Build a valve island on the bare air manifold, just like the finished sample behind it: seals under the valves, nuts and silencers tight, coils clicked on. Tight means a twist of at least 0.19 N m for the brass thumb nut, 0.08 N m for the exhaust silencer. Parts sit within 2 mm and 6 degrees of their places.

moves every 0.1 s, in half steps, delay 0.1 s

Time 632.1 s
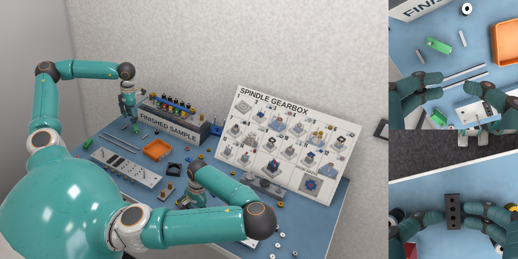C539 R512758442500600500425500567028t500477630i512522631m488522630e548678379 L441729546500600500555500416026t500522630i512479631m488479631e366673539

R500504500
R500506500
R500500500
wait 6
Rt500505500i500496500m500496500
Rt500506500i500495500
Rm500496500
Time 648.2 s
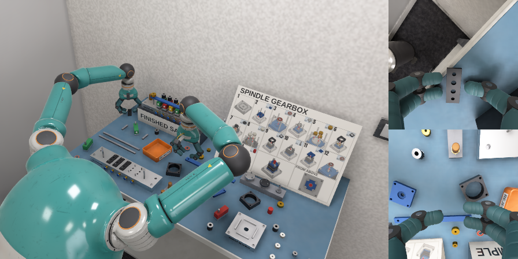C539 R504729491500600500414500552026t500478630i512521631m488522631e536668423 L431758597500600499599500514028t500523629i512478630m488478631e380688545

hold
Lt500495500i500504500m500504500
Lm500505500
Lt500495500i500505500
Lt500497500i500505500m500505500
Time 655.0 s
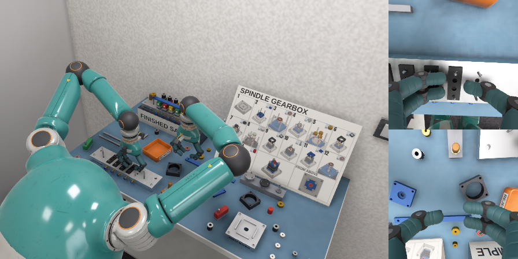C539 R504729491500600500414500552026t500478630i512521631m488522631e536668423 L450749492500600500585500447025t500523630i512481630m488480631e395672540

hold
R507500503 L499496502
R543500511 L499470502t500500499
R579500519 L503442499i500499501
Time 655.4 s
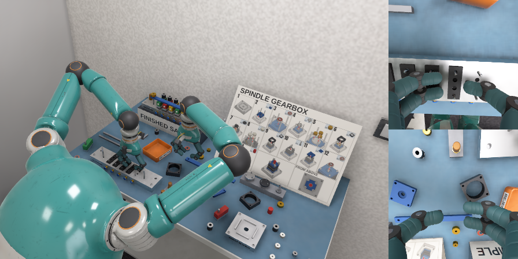C539 R505729492500600500414500551026t500478630i512521631m488522631e536668423 L449748492500600500585500448027t500522630i512477631m488479631e395671540

R589500521 L515430495i500502500
R579500519 L528438494i500503500
R548500510 L555456492
L581470487
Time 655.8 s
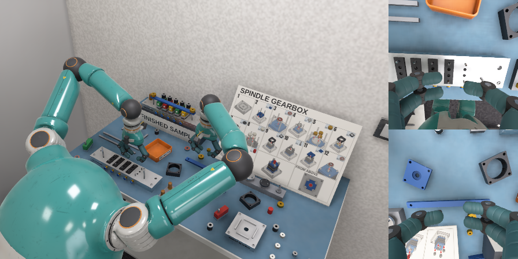C539 R523729496500600500414500552026t500478630i512521631m488522631e538672422 L456734491500600500585500448026t500522629i512478631m488479631e398665537

L599480484
L606482482e592494464
Re498492499 L592486485e577496464
L567490488e554498472
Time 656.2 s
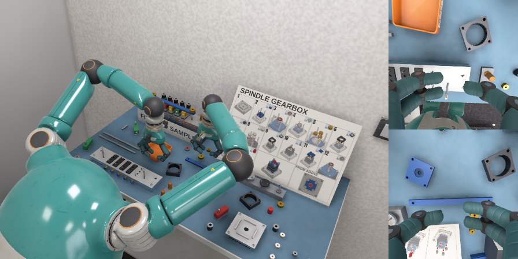C539 R524729496500600500414500552026t500478630i512521631m488522631e538672422 L475730488499600500585500447026t500522629i512479631m488479631e412665532

L536494495
hold
hold
L500500500
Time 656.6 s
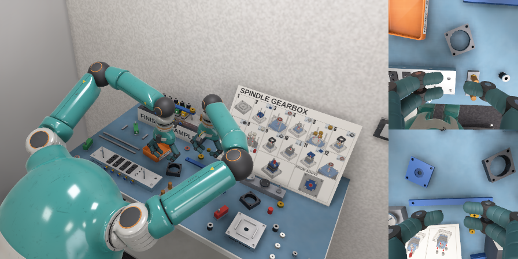C539 R523729496500600500414500552026t500478630i512521631m488522631e538671422 L482729487500600500585500448026t500522629i512479631m488479631e420664528

hold
B500498505
B500496513
B500493523
B500490532
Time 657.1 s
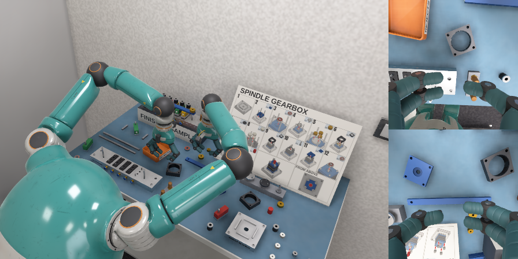C539 R522729497500600500413500550026t500478630i512521631m488522631e538671423 L481729488500600500586500449026t500522629i512479631m488479631e418664528

B500487541
B500485548
B500482555
B500480562
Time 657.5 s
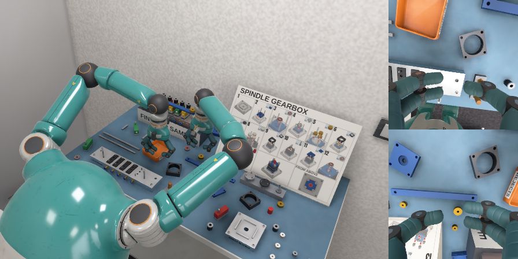C539 R516729506500600500408500540026t500478630i512521631m488522631e540671435 L476729492500600500591500459026t500522629i512479631m488479631e408664524

B500478569
B500477574
B500476577
B500475579
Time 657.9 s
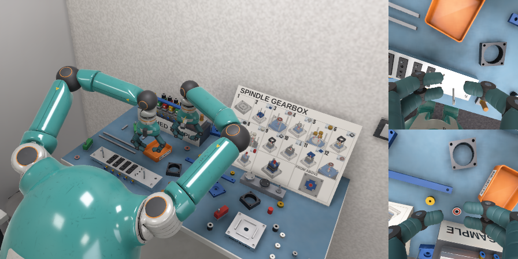C539 R499729520500600500402500517026t500478630i512521631m488522631e538671459 L463729498500600500598500482026t500522629i512479631m488479631e388664512

B501474582
B501474583
B501475580
B500475578
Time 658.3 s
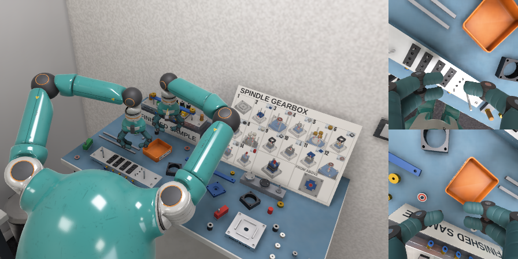C539 R478729531500600500400500493026t500478630i512521631m488522631e531671482 L449729500500600500600500506026t500522629i512479631m488479631e373664496

B500475577
B500477574
B501479568
B501480562
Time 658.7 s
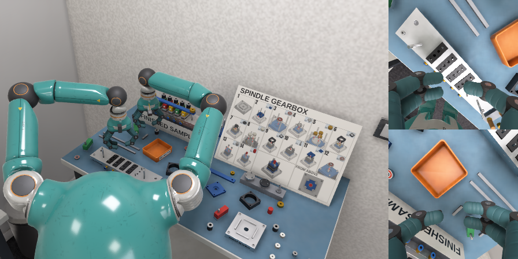C539 R460729536500600500404500473026t500478630i512521631m488522631e523671496 L438729500500600500597500526026t500522629i512479631m488479631e365664483

B500482555
B499485548
B500488539
B500490532
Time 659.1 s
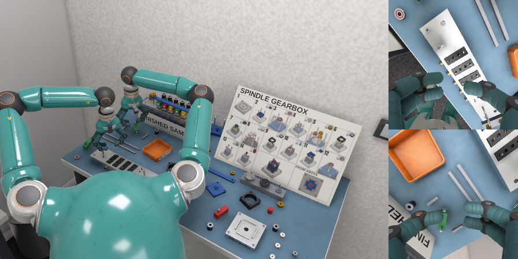C539 R442729537500600500410500456026t500478630i512521631m488522631e511671511 L427729498500600500590500543026t500522629i512479631m488479631e359664467

B500493522
B500496513
hold
hold
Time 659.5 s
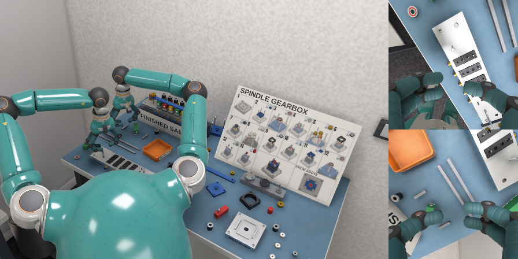C539 R437729537500600500413500450026t500478630i512521631m488522631e508671514 L424729497500600500587500549026t500522629i512479631m488479631e358664463

hold
hold
R534488518500506500500t500499500i500501500
R569474536500512500500
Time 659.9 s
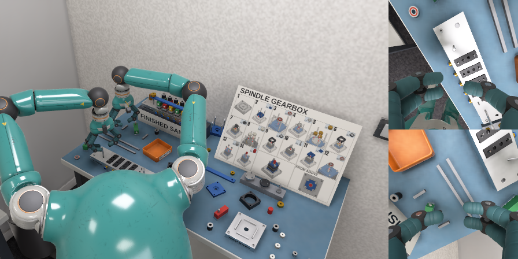C539 R437729537500600500413500451026t500478630i512521631m488522631e508671514 L424729497500600500587500548026t500522629i512479631m488479631e358664463

R595464549500518500500
R608462554500520500500e569488483
R611460557500520500500
R611458557500520500500
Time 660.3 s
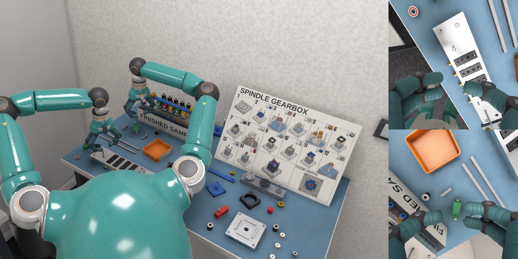C539 R458721549500600500407500463027t500477630i512522631m488522631e525669510 L424729497500600500587500548026t500522629i512479631m488479631e358664463

R611462557500520500500
R609464557500520500500e536494486
R593472548500518500500
R579482540501516498500
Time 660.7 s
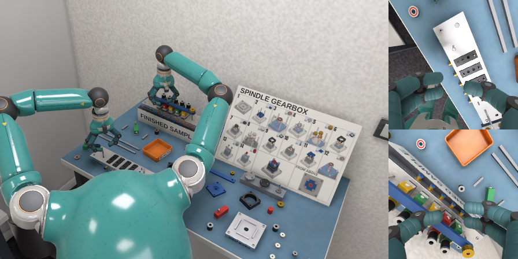C539 R482713561499600500403499477027t500477630i512522631m488522631e533669507 L424729497500600500587500549026t500522629i512479631m488479631e358664463

R584494544501516498500
R593498552500518500500
R594502551500516500500
R581502541501514498500e500504500
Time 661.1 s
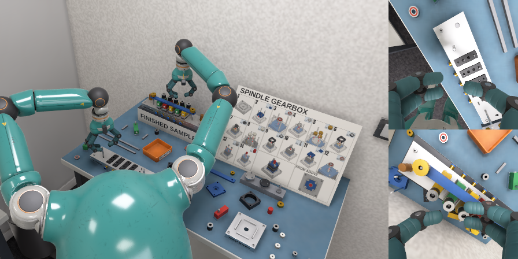C539 R498711570499600500401499488027t500477630i512522631m488522631e536671507 L424729497500600500587500549026t500522629i512479631m488479631e358664463

R559512530501512498500e497500501
R542524523503508499500e505512504
R539548522503508499500e514522503
R540570523500508500500
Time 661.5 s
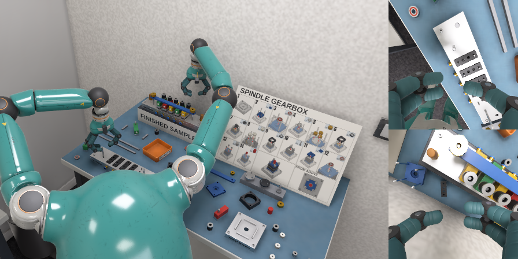C539 R513715577500600500400500497027t500477630i512522631m488522631e537674508 L424729497500600500587500549026t500522629i512479631m488479631e358664463

R528584516
R510586506500502500500
R502582501
R500568500
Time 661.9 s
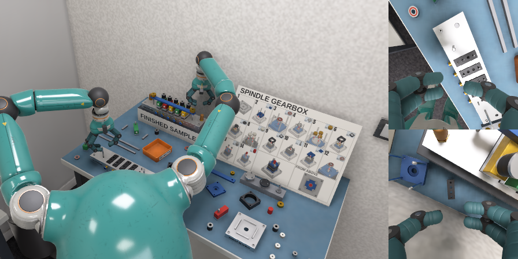C539 R518733580500600499400500501027t500477630i512522631m488522631e541681508 L424729497500600500587500549026t500522629i512479631m488479631e358664463

R500542500
hold
hold
hold
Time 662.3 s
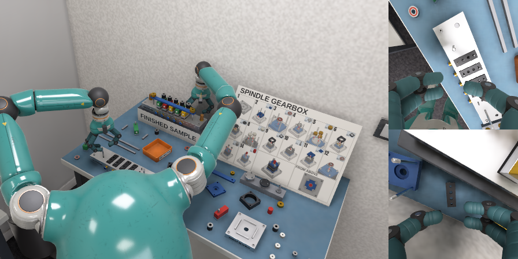C539 R518741580500600500400500501027t500477630i512522631m488522631e542683509 L424729497500600500587500549026t500522629i512479631m488479631e358664463

hold
hold
R501504503
R502508505
R501510507
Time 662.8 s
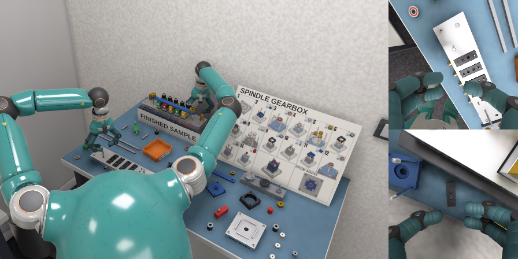C539 R518741580500600500400500501027t500477630i512522631m488522631e541684509 L424729497500600500587500549026t500522629i512479631m488479631e358664463

R502510505
R502510505
R504510506503500499500
R502510505e497496503
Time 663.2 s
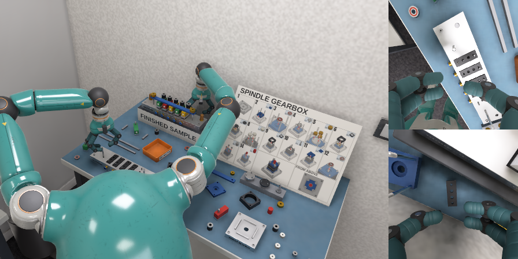C539 R519743581500600500400500501027t500477630i512522631m488522631e540685509 L424729497500600500587500549026t500522629i512479631m488479631e358664463

R503510503
R499510502
R500510500
R500510500
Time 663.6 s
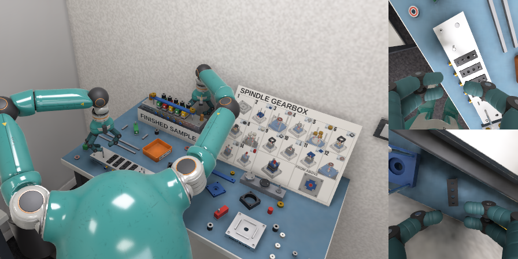C539 R519745582500600501400500501027t500477630i512522631m488522631e540685510 L424729497500600500587500548026t500522629i512479631m488479631e358665463

R502512501
R500512500
R500512500
R500512500
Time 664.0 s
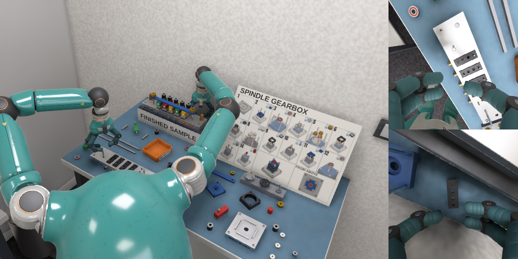C539 R519748582500600501400500501027t500477630i512522631m488522631e541686510 L424729497500600500587500549026t500522629i512479631m488479631e358664463

R500512500
R500510500
R500510500
R500512500
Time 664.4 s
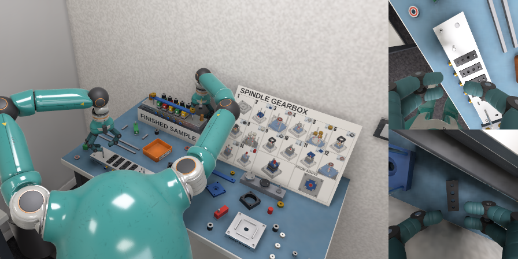C539 R519750582500600501400500501027t500477630i512522631m488522631e541687510 L424729497500600500587500549026t500522629i512479631m488479631e358665463

R500512500
R500512500
R500512500
R500512500
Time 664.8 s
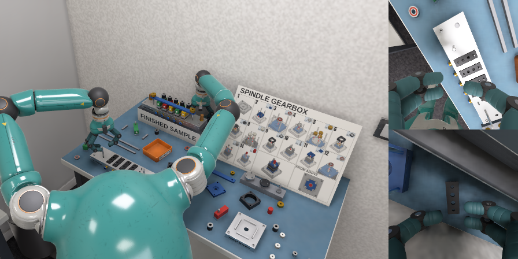C539 R519753582500600501400500501027t500477630i512522631m488522631e541688510 L424729497500600500587500549026t500522629i512479631m488479631e358665463

R500510500
R500510500
R500512500
R500512500
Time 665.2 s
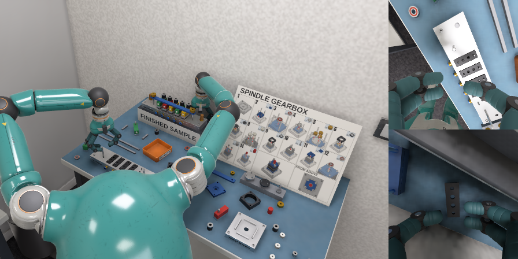C539 R519755582500600501400500501027t500477630i512522631m488522631e541689510 L424729497500600500587500549026t500522629i512479631m488479631e358665463

R500512500
R500510500
R500508500
hold
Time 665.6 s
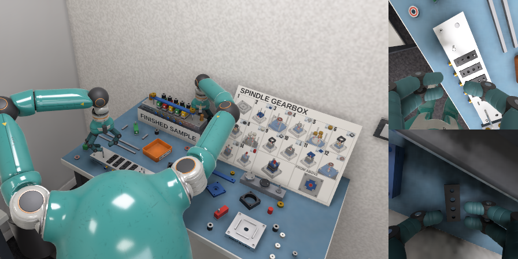C539 R519758582500600501400500500027t500477630i512522631m488522631e541690510 L424729497500600500587500549026t500522629i512479631m488479631e358665463

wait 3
R500504500
R500506500
R500500500
Rm500501500
hold
hold
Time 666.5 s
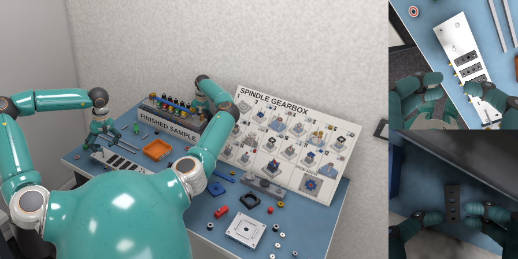C539 R519758582500600501400500501028t500477630i512522631m488522631e541690510 L424729497500600500587500549026t500522629i512479631m488479631e358665463

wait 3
R500502500t500504500i500496500m500496500
Rt500505500i500495500m500495500
Ri500495500m500495500
Rt500503500i500495500m500495500
Rt500502500i500495500m500495500
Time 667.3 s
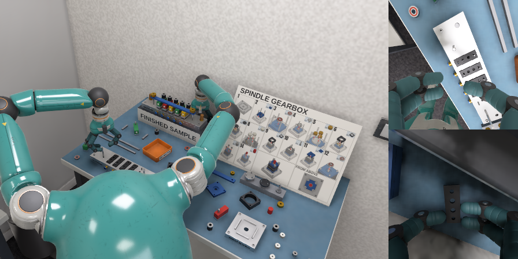C539 R519758582500600501400500501018t500482630i512517631m488517631e541690510 L424729497500600500587500549026t500522629i512479631m488479631e358665463

Rt500503500i500495500m500495500
Rt500499500i500499500m500495500
Rt500500499i500499499m500499499
Rt500502498i500498498m500498498
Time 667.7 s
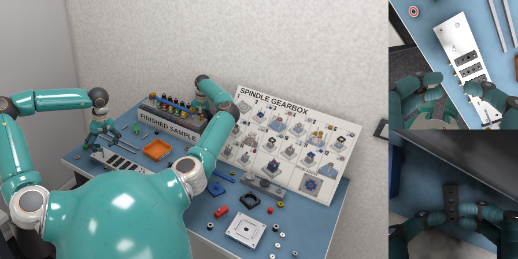C539 R519758582500600501400500500015t500482630i512514631m488514631e541690510 L424729497500600500587500549026t500522629i512479631m488479631e358665463

hold
Rt500504499i500497499m500498499
hold
L493500501
R500494500 L460500508
R500482500 L423500514
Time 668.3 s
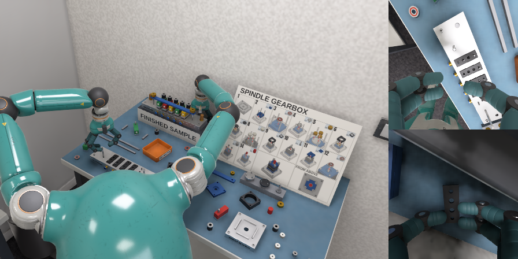C539 R519758582500600501400500501014t500483629i512514630m488514630e541690510 L423729497500600500587500549026t500522629i512479631m488479631e357665463

R499458502i500497499m500497499 L393500520
R500436500t500504498i500496499m500496499 L384500520
R500420500 L396498518e448510458
R499412497 L421500514
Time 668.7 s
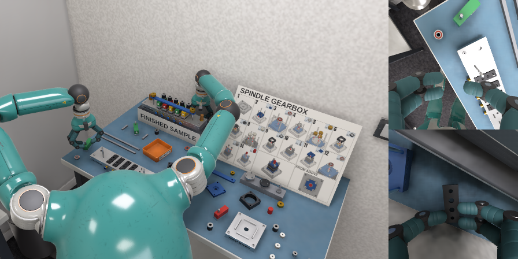C539 R519748582500600501400500501014t500483630i512514631m488514631e541686510 L400729501501600500587500549026t500522629i512479631m488479631e342669452

R496406494 L458500507
R494406489498502499500 L487500501
R487400480498504499500e489456489
R481400471500504500500e494452487
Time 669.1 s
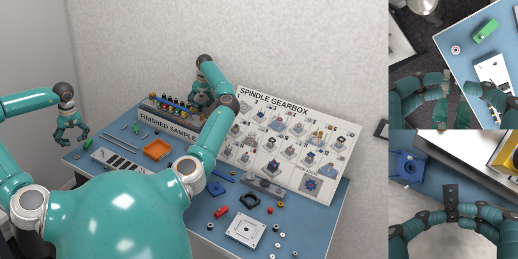C539 R518730581500600501400500501014t500483630i512514631m488514631e539680509 L392729502500600500587500549026t500522629i512479631m488479631e339669450

R480420468500506500500
R480450468498506499500
R473474461498506499500
R465490447500508500500
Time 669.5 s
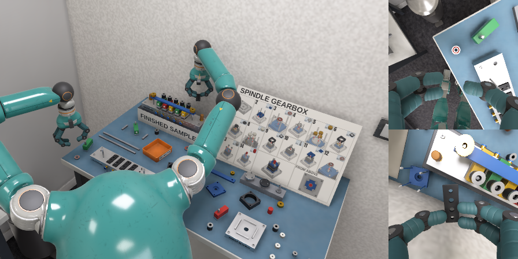C539 R514713575500600501400500505014t500483630i512514631m488514631e539673506 L392729502500600500587500549026t500522629i512479631m488479631e339669450

R451496422499512502500
R436500401497516501500 L500500500
R430506394497518501500e532490474
R427514391497520501500e525488476
